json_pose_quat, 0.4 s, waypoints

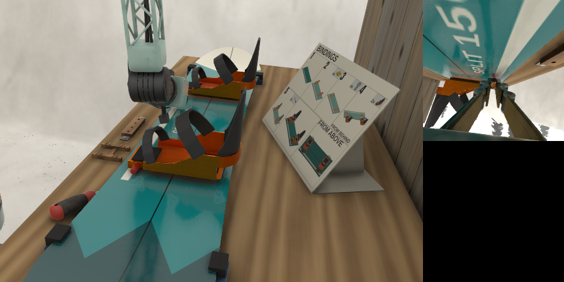R 378 -583 28, 90 -2 -44, 2 100 0, 12. Base. Camera -770 -818 483, 89 9 -46, 14 -99 7
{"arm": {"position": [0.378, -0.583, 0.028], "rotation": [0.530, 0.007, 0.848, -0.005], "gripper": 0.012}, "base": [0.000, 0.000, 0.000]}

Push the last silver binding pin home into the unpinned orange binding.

{"arm": {"position": [0.415, -0.584, 0.029], "rotation": [0.531, 0.008, 0.848, -0.006], "gripper": 0.000}}
